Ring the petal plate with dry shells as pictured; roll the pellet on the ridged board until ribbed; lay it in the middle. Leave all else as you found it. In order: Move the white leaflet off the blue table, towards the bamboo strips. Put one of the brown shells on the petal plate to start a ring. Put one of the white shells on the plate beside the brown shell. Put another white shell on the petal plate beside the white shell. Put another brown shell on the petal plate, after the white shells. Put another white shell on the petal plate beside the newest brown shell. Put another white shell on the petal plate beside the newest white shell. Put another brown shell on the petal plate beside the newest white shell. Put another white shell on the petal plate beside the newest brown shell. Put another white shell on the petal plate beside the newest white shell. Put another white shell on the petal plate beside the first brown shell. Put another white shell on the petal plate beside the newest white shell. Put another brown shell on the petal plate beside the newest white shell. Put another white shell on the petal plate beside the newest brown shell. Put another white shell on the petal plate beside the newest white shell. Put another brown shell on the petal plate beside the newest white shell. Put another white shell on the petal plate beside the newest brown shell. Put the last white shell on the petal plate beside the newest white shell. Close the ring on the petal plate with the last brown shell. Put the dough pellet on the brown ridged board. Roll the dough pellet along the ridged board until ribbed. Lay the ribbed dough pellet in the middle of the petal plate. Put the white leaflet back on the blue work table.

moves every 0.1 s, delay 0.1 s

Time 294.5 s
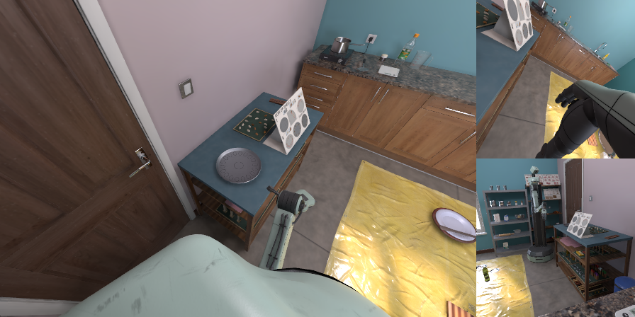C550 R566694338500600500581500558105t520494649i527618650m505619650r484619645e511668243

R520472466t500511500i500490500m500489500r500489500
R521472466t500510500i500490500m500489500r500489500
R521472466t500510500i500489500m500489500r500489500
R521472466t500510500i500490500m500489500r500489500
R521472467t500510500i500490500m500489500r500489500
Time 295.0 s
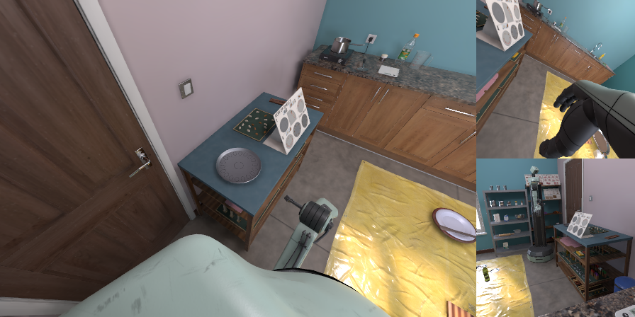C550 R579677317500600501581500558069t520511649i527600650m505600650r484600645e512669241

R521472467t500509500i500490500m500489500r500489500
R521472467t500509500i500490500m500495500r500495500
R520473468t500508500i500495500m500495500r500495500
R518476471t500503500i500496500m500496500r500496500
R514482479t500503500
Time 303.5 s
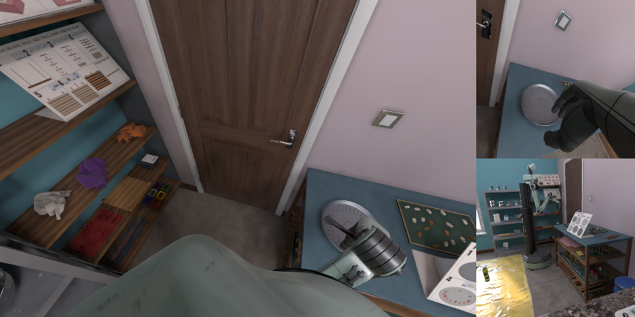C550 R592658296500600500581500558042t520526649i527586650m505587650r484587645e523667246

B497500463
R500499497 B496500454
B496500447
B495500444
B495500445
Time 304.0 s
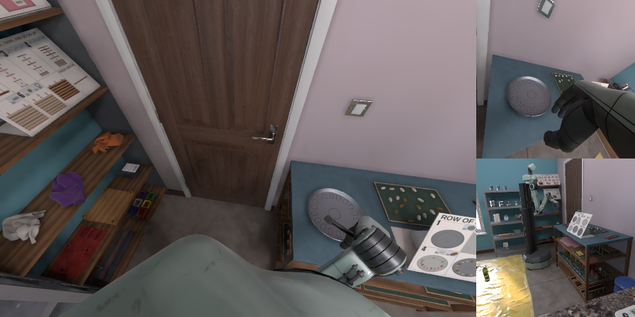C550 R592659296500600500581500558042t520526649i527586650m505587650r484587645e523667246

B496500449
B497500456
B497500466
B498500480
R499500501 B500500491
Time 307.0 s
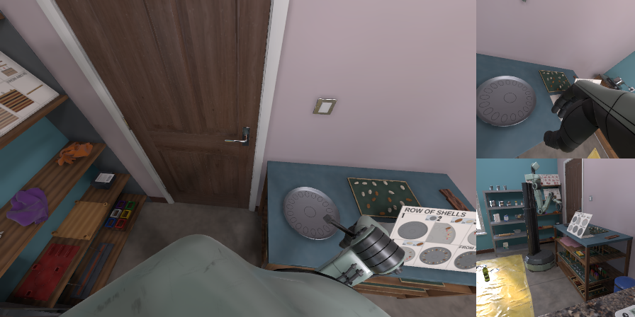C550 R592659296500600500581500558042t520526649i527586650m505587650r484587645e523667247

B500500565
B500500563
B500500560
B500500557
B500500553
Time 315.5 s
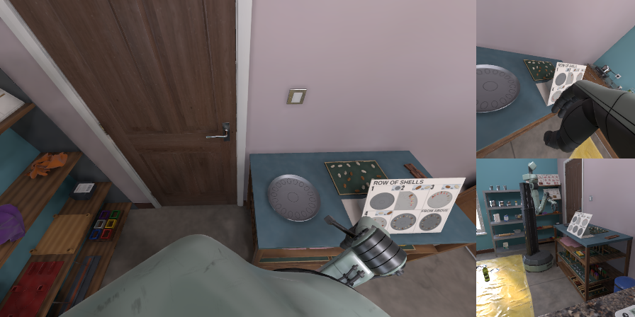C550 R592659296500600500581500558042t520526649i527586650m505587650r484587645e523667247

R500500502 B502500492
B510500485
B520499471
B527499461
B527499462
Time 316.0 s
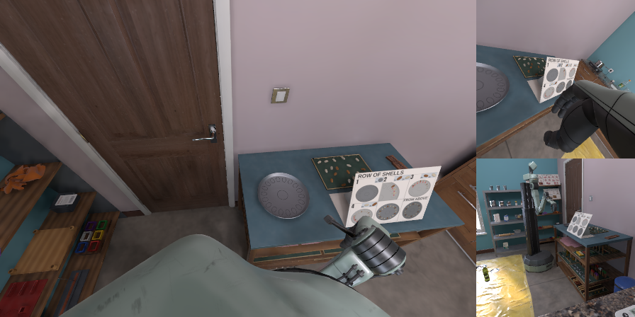C550 R592658296500600500581500558042t520526649i527586650m505587650r484587645e524667247

R502501500 B521499470
B511500484
R495498498
hold
hold
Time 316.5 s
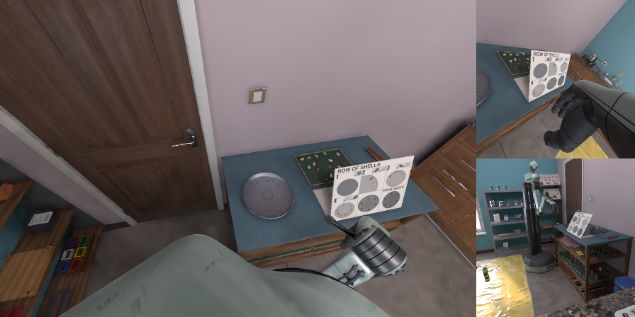C550 R592659296500600500581500558042t520526649i527587650m505587650r484587645e524667247

hold
hold
hold
hold
hold
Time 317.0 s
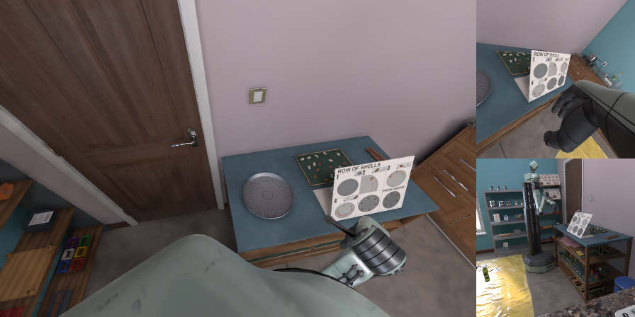C550 R592659296500600500581500558042t520526649i527587650m505587650r484587645e523667247

hold
hold
B500500504
B500500513
B500500524
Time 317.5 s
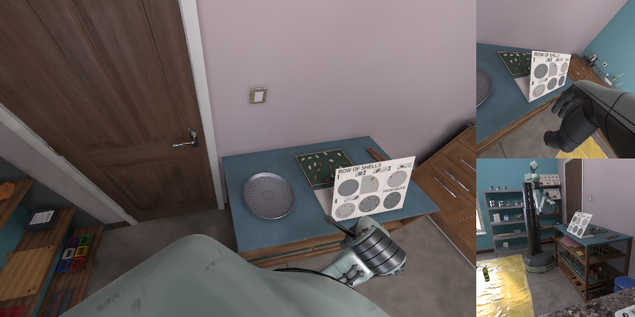C550 R592659296500600500581500558042t520526649i527587650m505587650r484587645e523667247

R499500501 B500500535
B500500544
B500500551
B500500557
B500500560
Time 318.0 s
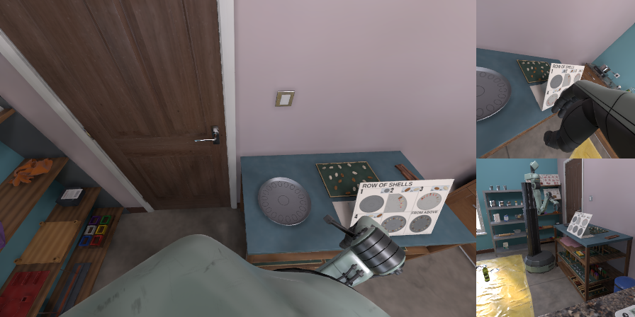C550 R592659296500600500581500558042t520526649i527587650m505587650r484587645e523667247

B500500560
R500500501 B500500559
B500500556
B500500550
B500500542
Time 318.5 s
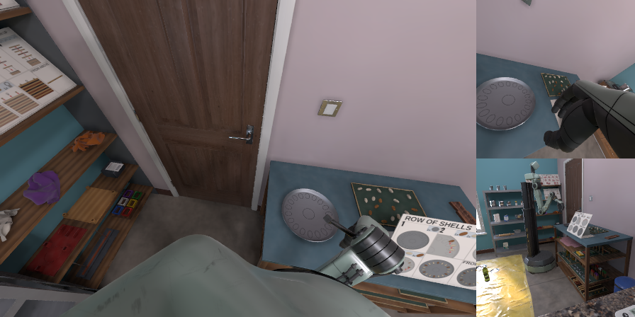C550 R592659296500600500581500558042t520526649i527587650m505587650r484587645e523667246

R500500499 B500500533
B500500523
B500500512
R501500499 B497500499
B489500487
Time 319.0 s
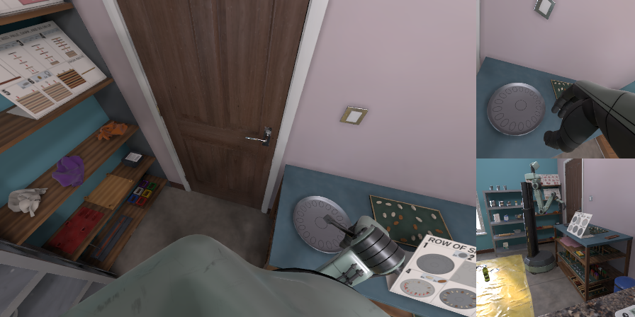C550 R592659296500600500581500558042t520526649i527587650m505587650r484587645e523667246

B484500480
B488500484
B495500490
R502501502 B498500486
B497500472
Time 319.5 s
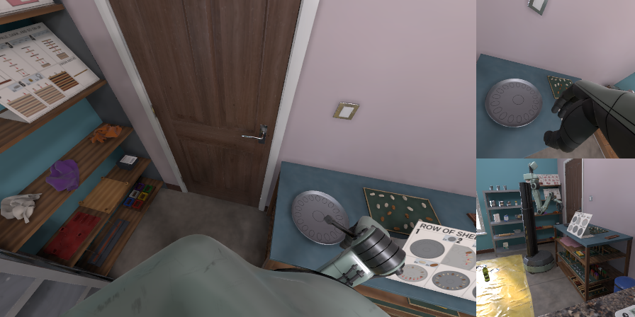C550 R592659296500600500581500558042t520526649i527587650m505587650r484587645e523667247

B496500460
R499498496 B495500451
B494500447
B494500448
B495500454
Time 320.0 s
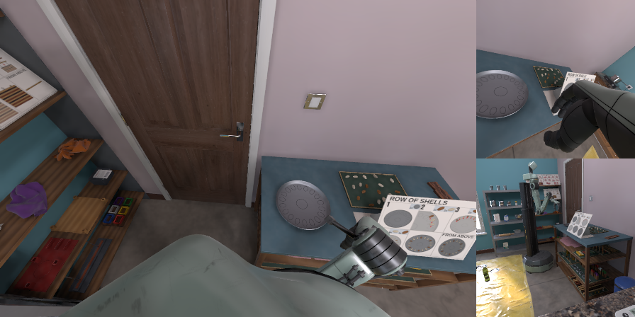C550 R592659296500600500581500558042t520526649i527587650m505587650r484587645e523667248

R500501502 B496500464
B498500478
B500500490
R499500501 B507500489
B516500477
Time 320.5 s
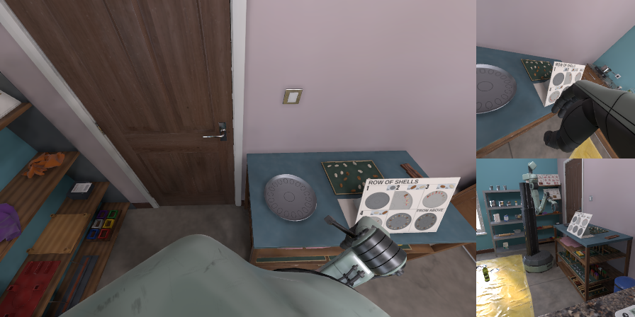C550 R592658296500600500581500558042t520526649i527586650m505587650r484587645e523667247

R503501502 B523499466
B525499463
B520500472
B510500486
R495498498
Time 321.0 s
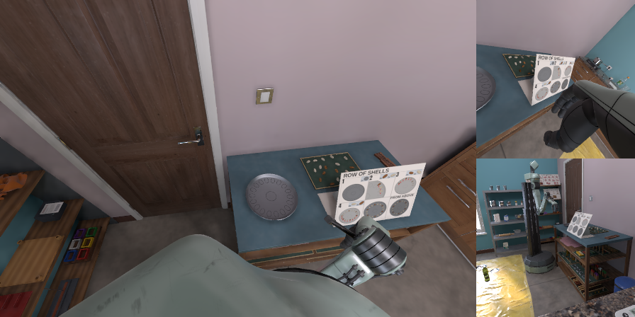C550 R591659296499600500581501558042t520526649i527587650m505587650r484587645e521667246

hold
hold
hold
hold
hold
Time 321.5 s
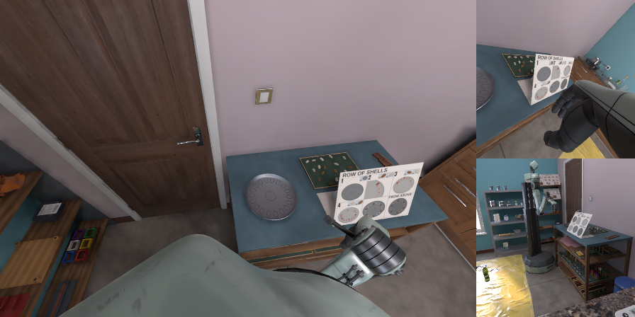C550 R592659296500600500581500558042t520526649i527587650m505587650r484587645e522667246

hold
hold
hold
hold
B500500505
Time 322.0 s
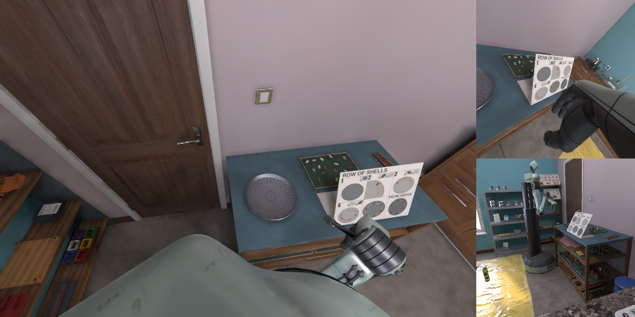C550 R592659296500600500581500558042t520526649i527587650m505587650r484587645e523667246

B500500515
B500500528
R499500501 B500500540
B500500548
B500500554
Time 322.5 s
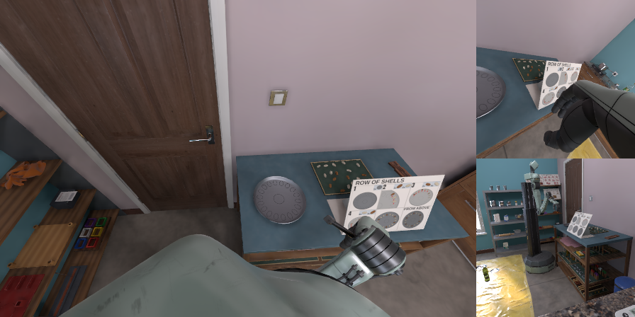C550 R592659296500600500581500558042t520526649i527587650m505587650r484587645e523667246

B500500558
B500500558
B500500555
B500500550
B500500542
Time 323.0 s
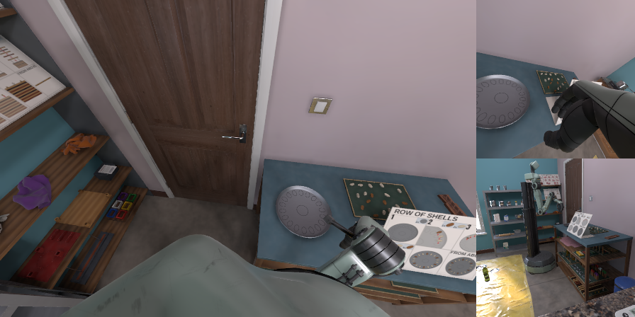C550 R592659296500600500581500558042t520526649i527587650m505587650r484587645e523667246

B500500532
B500500521
hold
R501500499 B494500494
B486500485
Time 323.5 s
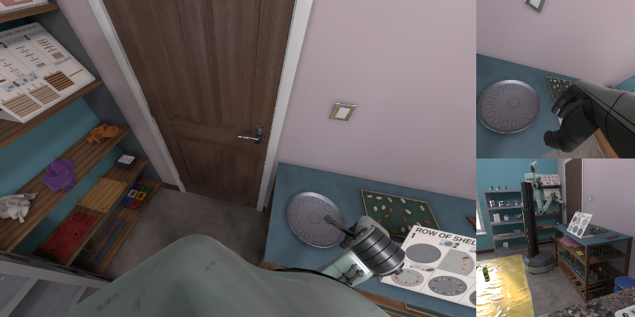C550 R592659295500600500581500558042t520526649i527587650m505587650r484587645e523667246

B485500484
B492500489
B497500487
B497500476
B495500463
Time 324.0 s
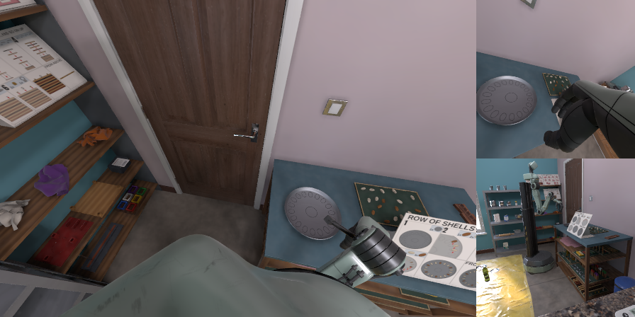C550 R592659295500600500581500558042t520526649i527587650m505587650r484587645e523667246

B494500455
B494500456
R499499498 B495500464
B497500479
R501501503 B499500490
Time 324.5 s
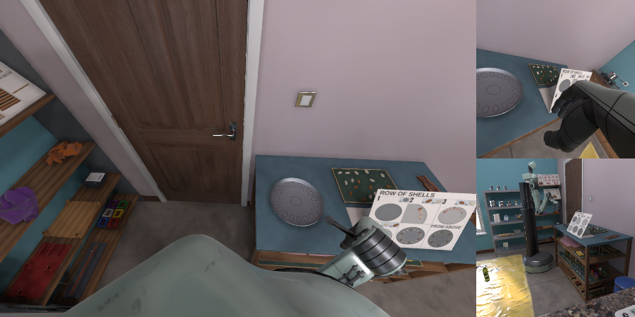C550 R592659296500600500581500558042t520526649i527587650m505587650r484587645e523667247

B500500486
B500500475
B500500469
B500500475
B500500487
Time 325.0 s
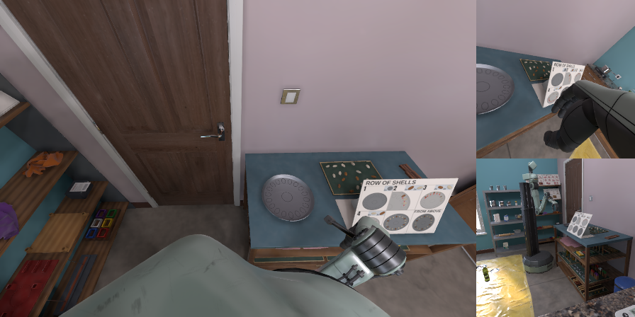C550 R592659296500600500581500558042t520526649i527587650m505587650r484587645e523667247

B506500489
B516500478
B523499466
B525499463
B521500471
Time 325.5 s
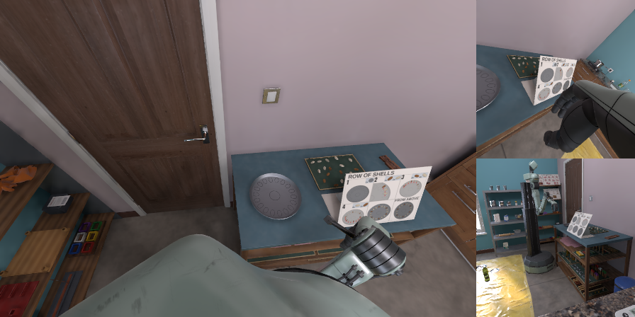C550 R592659296500600500581500558042t520526649i527587650m505587650r484587645e523667246

B512500484
B503500499
B499500514
B499500527
R501501502 B500500538
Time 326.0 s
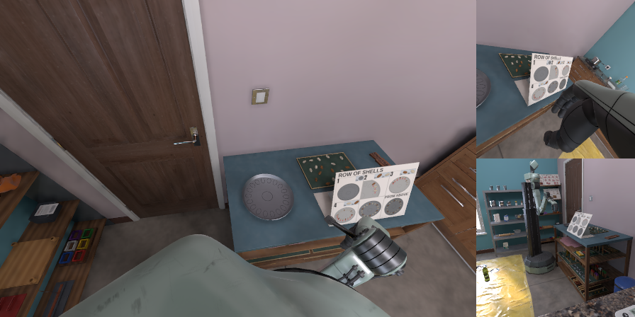C550 R592658296500600500581500558042t520526649i527587650m505587650r484587645e524667247

B500500547
B500500554
R498499500 B500500558
B500500559
B500500557
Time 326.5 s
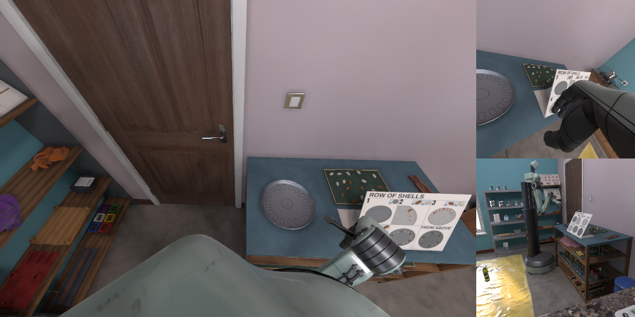C550 R592659296500600500581500558042t520526649i527587650m505587650r484587645e523667247

B500500553
B500500546
B500500537
B500500526
B500500514
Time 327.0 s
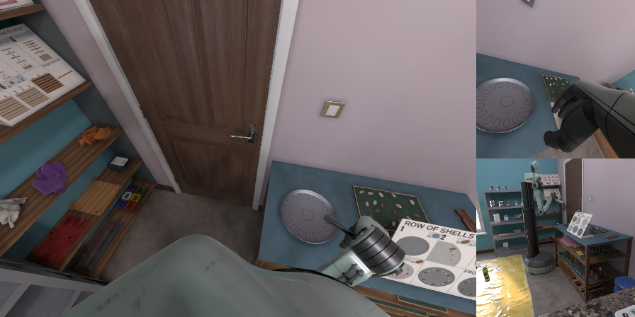C550 R592659296500600500581500558042t520526649i527587650m505587650r484587645e523667246

R501500499
hold
hold
hold
hold
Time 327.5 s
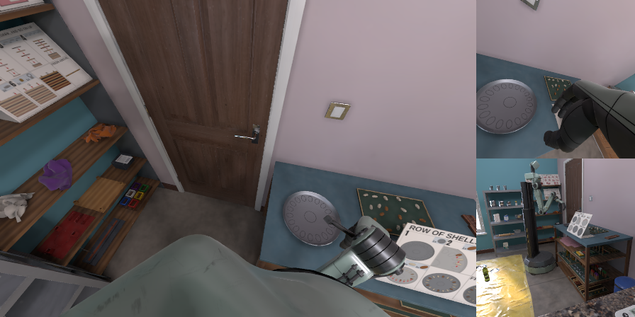C550 R592659296500600500581500558042t520526649i527587650m505587650r484587645e523667247

B497500501
B490500502
B486500502
B489500502
B496500497
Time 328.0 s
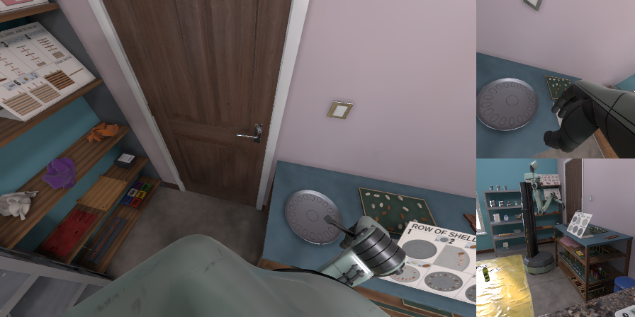C550 R592658296500600500581500558042t520526649i527587650m505587650r484587645e524667247

B498500485
B497500470
B496500458
R498498496 B495500450
B494500447
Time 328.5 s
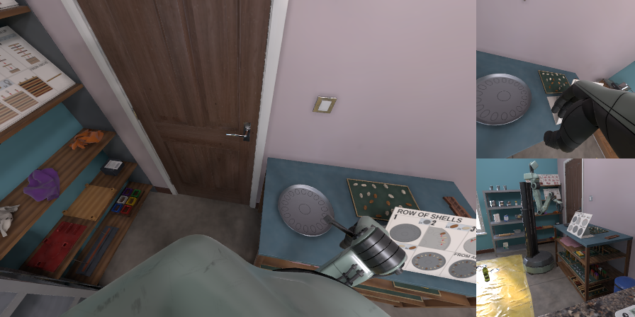C550 R592659296500600500581500558042t520526649i527587650m505587650r484587645e523667247

R500500500 B494500448
B495500454
B497500464
B498500477
B500500490
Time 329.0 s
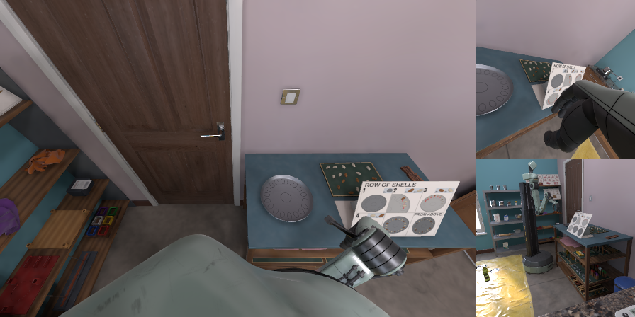C550 R592659296500600500581500558042t520526649i527587650m505587650r484587645e523667247

R499500501 B506500489
B514500477
B520499465
R504501500 B522499462
B518500470
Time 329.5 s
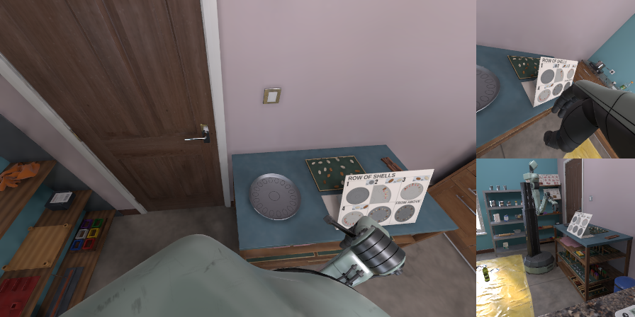C550 R592659296500600500581500558042t520526649i527587650m505587650r484587645e523667246

B509500485
R496499500 B502500500
B500500515
R498499500 B500500528
B500500540
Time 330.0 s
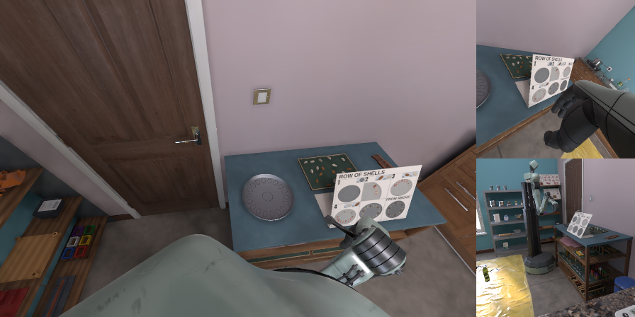C550 R592658296500600500581500558042t520526649i527587650m505587650r484587645e524667247

R501501502 B500500549
B500500555
B500500557
B500500556
B500500552
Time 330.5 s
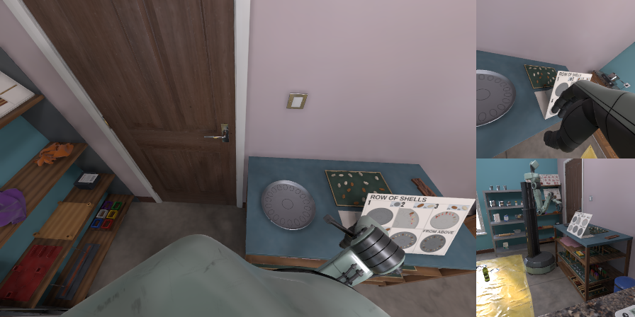C550 R592659296500600500581500558042t520526649i527587650m505587650r484587645e523667247

B500500545
B500500535
B500500523
R500500499 B499500510
R501500498 B496500507
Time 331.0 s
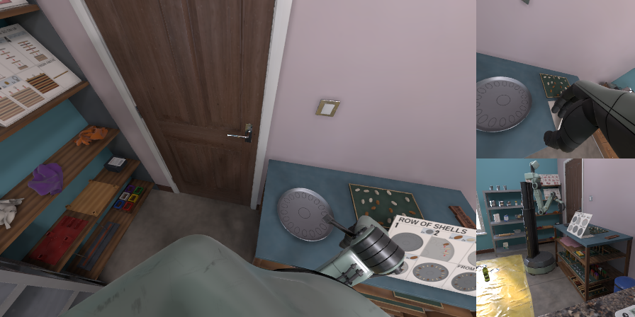C550 R592659296500600500581500558042t520526649i527587650m505587650r484587645e523667246

B491500512
B490500515
R498499500
B498500494
B498500479
